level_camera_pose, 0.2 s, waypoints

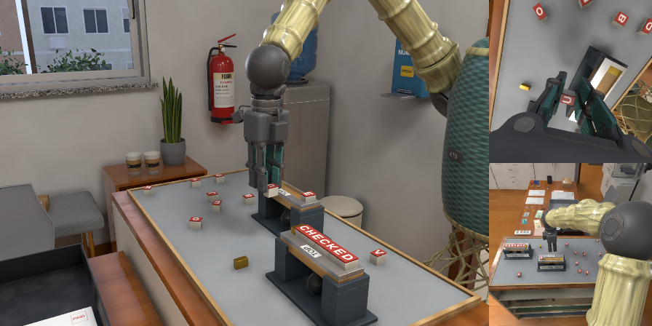R 41 308 847, -1 100 0, 81 1 59, 25. Camera 445, 0 31 95, 100 1 0
R510577462499600500581501559025

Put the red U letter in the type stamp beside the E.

R522572463500600501586500551000
